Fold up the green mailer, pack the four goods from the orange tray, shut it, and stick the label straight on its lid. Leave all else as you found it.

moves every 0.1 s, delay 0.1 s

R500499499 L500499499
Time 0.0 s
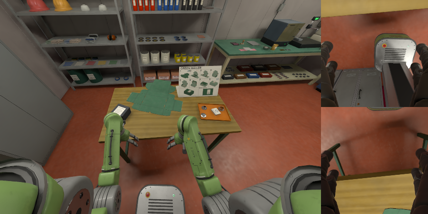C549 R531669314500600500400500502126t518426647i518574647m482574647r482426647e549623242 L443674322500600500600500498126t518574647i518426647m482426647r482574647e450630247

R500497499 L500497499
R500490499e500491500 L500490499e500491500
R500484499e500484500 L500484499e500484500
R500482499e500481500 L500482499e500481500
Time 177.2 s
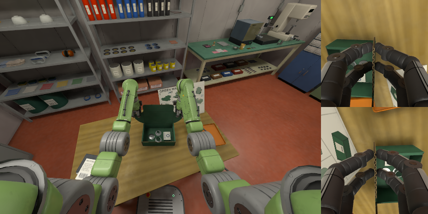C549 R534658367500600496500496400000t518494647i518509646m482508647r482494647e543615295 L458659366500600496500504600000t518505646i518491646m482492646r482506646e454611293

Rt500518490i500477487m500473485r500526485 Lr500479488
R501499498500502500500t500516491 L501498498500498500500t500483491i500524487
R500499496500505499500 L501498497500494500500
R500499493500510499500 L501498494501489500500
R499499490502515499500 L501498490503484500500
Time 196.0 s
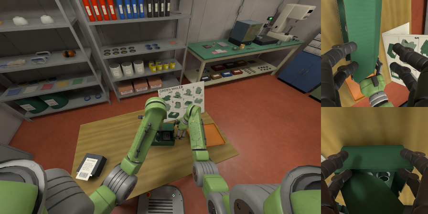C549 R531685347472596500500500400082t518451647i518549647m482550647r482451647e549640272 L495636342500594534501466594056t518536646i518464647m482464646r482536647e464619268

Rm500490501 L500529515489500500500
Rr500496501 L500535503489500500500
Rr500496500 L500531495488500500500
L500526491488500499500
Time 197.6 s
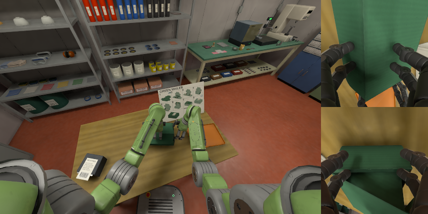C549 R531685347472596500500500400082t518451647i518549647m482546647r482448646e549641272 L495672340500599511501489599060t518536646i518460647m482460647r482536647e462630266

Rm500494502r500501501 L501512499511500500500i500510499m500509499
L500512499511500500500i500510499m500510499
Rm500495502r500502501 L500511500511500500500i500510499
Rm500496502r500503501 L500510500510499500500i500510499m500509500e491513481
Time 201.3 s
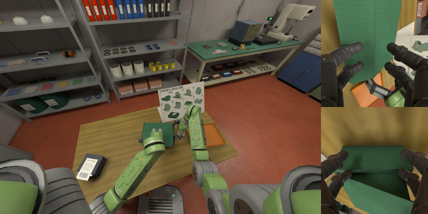C549 R531685348472596501499501400082t518451647i518549647m482549646r482451646e549640273 L495659323502579561502439579037t519527647i518474646m482474646r482526646e440637235

L500498484518500499500
L499499485518500500500
Rr500505501 L499499485517500500500
L500499487515500500500
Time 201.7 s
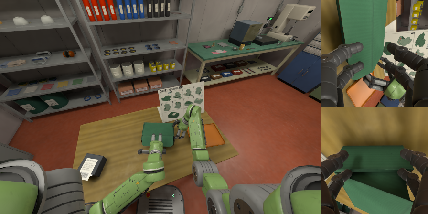C549 R531685348472596501499501400082t518451647i518549647m482549647r482451647e549640273 L495657317502561579502420561037t519527647i518474646m482474646r482526646e426636232

L500499490512500500500
Rm500499502 L500500495508500499500
L500500499
L500501501501500500500
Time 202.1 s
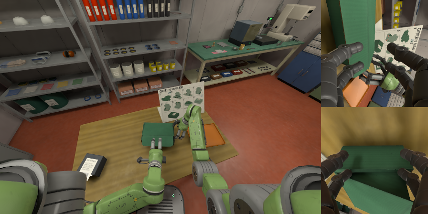C549 R531685348472596501499501400082t518451647i518549647m482549647r482451647e549640273 L495656312503548588501412548037t519527647i518474646m482474646r482526646e420636235

hold
L501501502
L501505501502500500500
L500512499505500500500
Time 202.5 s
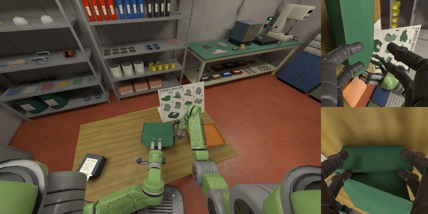C549 R531685348472596501499501400082t518451647i518549647m482549647r482451647e549640273 L495656313503547588501412547037t519527647i518474646m482474646r482526646e420636235

L499522497510500500500
L499532495514500500500
L500538495517500500500
Rm500499501 L500539497518500500500
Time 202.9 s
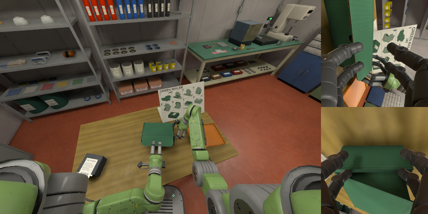C549 R531685348472596501499501400082t518451647i518549647m482549647r482451647e549640273 L494666311502532595501405532037t519527647i518474646m482474646r482526646e418638240

L500534503516501500500
L501527510513501500500
L501516516508500500500
L501505520
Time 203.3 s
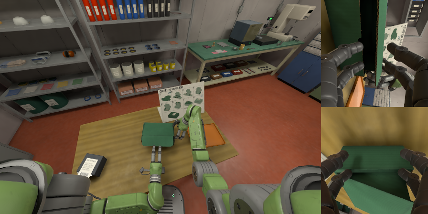C549 R531685348472596501499501400082t518451647i518549647m482549646r482451646e549640272 L495678312503510599501401510037t519527647i518474646m482474646r482526646e423642240

Rm500499502 L500498519500500500500
L500496516
L500498511
hold
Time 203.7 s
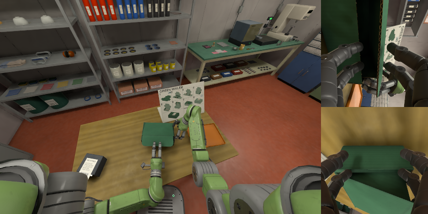C549 R531685348472596501499501400082t518451647i518549647m482549646r482451646e549640272 L495678319503509600501400509037t519527647i518474646m482474646r482526646e425642236

L501500502
hold
Rm500499503
hold
Rr500504501
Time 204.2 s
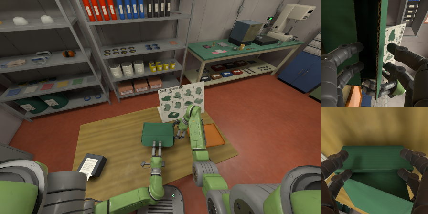C549 R531685348472596501499501400082t518451647i518549647m482549646r482451646e549640272 L495677320503509600501400509037t519527647i518474646m482474646r482526646e425642236

hold
hold
Lt500495500i500504500m500505500r500496500
L501502501
Lt500495500i500504500r500496500
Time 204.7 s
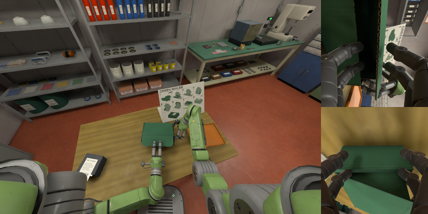C549 R531685348472596501499500400082t518451647i518549647m482549647r482451646e549640273 L495678320503509600501400509031t519523647i518476646m482477646r482524646e425643236

Rm500499502 L500501502t500495500i500504500m500505500r500496500
Lt500495500i500504500m500505500r500496500
Lt500495500i500504500r500496500
Lt500495500i500504500m500505500r500496500
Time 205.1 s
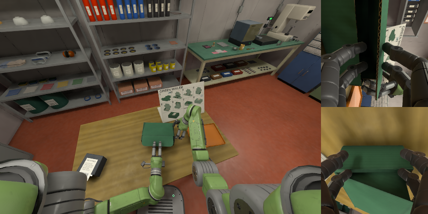C549 R531685348472596501499500400082t518451647i518549647m482549647r482451646e549640273 L495678320503509600501400509021t519518647i518481646m482482646r482519646e425643236

Lt500495500i500504500m500505500r500496500
Lt500499500i500504500m500505500r500496500
Lt500501500i500504500m500505500r500496500
Li500504500m500505500r500496500
